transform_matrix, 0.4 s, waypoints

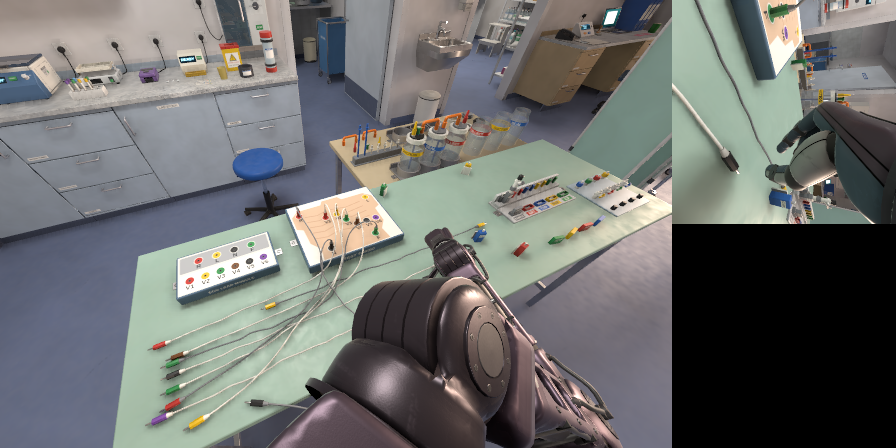R 74 -578 918, -33 -53 -78, 81 -58 5, 8, tips 13 24 105, 13 54 106, 5 36 62, -8 34 55, -18 33 50. Base. Head -56 48. Camera 92 -69 1482, 37 -56 -74, -83 -55 0
matrix: 0.479 0.812 -0.334 0.074 0.613 -0.582 -0.534 -0.578 -0.628 0.051 -0.777 0.918; gripper: 0.008; thumb: 0.013 0.024 0.105; index: 0.013 0.054 0.106; middle: 0.005 0.036 0.062; ring: -0.008 0.034 0.055; little: -0.018 0.033 0.050
base: 0.000 0.000 0.000
head: -0.986 0.830

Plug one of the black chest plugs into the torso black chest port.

matrix: 0.410 0.817 -0.405 0.065 0.580 -0.577 -0.576 -0.574 -0.704 0.001 -0.710 0.897; thumb: 0.012 0.025 0.104; index: 0.013 0.054 0.105; middle: 0.005 0.037 0.062
